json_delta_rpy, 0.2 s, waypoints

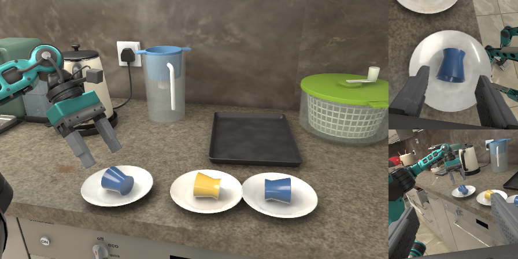R 377 -64 1172, -29 96 -7, 96 28 -4, 94. L 221 479 1005, 34 -46 -82, -81 -59 0, 61. Camera 179 -118 1318, 35 84 -42, 92 -39 -1

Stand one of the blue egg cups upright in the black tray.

{"left": {"position": {"x": 1.4, "y": -1.5, "z": -8.6}, "rotation": {"roll": -0.2, "pitch": -0.4, "yaw": 0.5}}}
